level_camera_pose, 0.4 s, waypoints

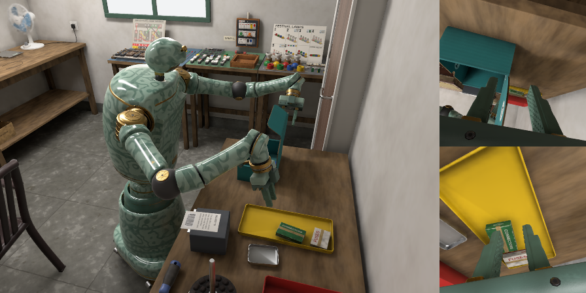R 166 700 782, 29 95 -15, 45 0 89, 27. L 306 669 1265, -23 66 -71, 96 3 -28, 40. Base. Camera 794, 0 53 85, 100 0 0
R541675445529595485545500589027 L576667566477566429596503472040 B500500500

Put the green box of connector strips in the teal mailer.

R550679432529594484547501588027 L576667566477566428596502472040
